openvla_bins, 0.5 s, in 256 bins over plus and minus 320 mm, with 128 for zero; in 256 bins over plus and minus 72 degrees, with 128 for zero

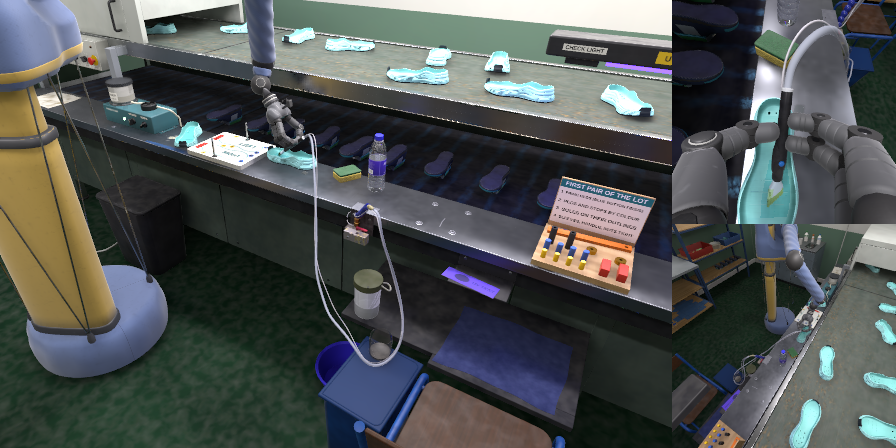R -157 -316 1780, 51 85 13, -54 44 -72, 6, tips 0 -16 159, 15 13 159, -15 12 160. Base. Camera 1562, 1 -83 -55

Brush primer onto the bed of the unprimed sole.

126 132 129 128 128 128 0 128 128 128 128 128 128 128 128 128 128 128 128
